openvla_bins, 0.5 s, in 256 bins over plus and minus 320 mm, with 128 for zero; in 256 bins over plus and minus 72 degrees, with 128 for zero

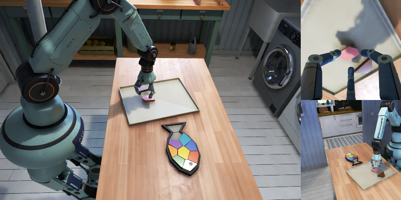R -21 -42 1129, -3 73 68, -55 -58 60, 57, tips 0 -36 147, 32 18 147, -31 18 147. Base. Camera 1604, 3 -73 -69

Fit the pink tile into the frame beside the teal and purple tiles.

128 131 131 128 128 128 103 128 128 128 128 128 128 128 128 128 128 128 128
